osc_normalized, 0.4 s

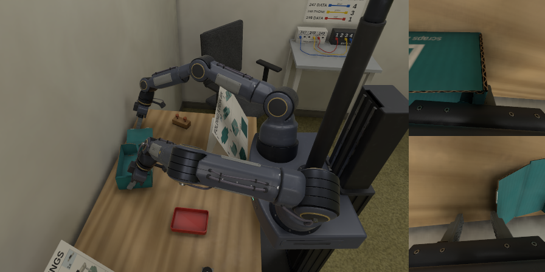R 674 -443 31, 33 22 -92, -9 98 20, 51. L 644 -70 25, 53 9 -85, -6 100 7, 11. Base. Camera 349 607 904, 0 -74 -67, -100 1 0

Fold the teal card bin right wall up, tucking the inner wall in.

[-0.001, 0.079, 0.052, 0.235, -0.056, -0.026, 0.06, 0.000, 0.000, 0.000, 0.000, 0.000, 0.000, 0.87, 0.000, 0.000, 0.000]
